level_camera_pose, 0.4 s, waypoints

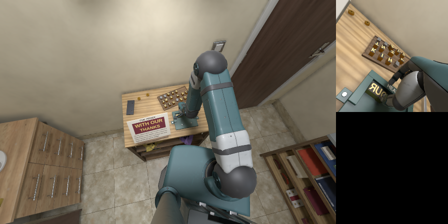R 92 888 442, -2 100 -4, -16 4 99, 15, tips 14 26 124, 15 68 125, 7 44 68. Base. Head 14 63. Camera 950, 0 89 45, 100 0 0
R523722361498600496484504599015t500500500i500500500m500500500 B500500500 E500500

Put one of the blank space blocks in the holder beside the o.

R519724391513599496465509593015m499500506 E499500
